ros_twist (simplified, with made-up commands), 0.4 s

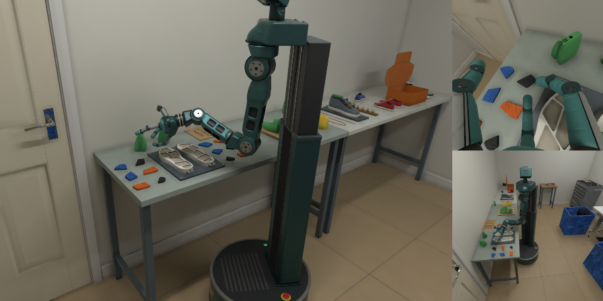R 527 -169 127, 70 -27 -66, -69 -48 -54, 75, tips 0 -86 152, 22 13 152, -22 13 152. Base. Camera 450 1389 776, -16 -90 -42, -99 16 3

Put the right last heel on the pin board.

twist: {linear: {x: 0.062, y: -0.252, z: -0.027}, angular: {x: 0.27, y: 0.61, z: -0.79}}
gripper: {position: 0.075}
thumb: {thumb_x: 0.000, thumb_y: 0.000, thumb_z: 0.000}
index: {index_x: 0.000, index_y: 0.000, index_z: 0.000}
middle: {middle_x: 0.000, middle_y: 0.000, middle_z: 0.000}
cmd_vel: {linear: {x: 0.000, y: 0.000}, angular: {z: 0.000}}
